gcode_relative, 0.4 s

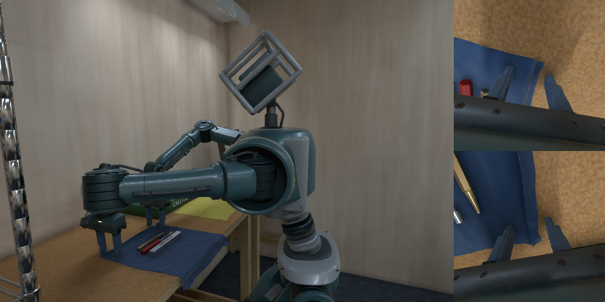R 468 -64 14, 2 4 -100, 98 -18 1, 50. L 510 147 13, -1 -4 -100, 98 -18 0, 51. Base. Camera -30 832 434, 23 -96 -14, -97 -23 -2

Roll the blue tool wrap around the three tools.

T1 G91 G1 X-2.1 Y-0.1 Z-3.8 A0.0 B0.0 C0.0 S39.6
T2 G91 G1 X-2.2 Y0.3 Z-3.0 A0.0 B0.0 C0.0 S40.2
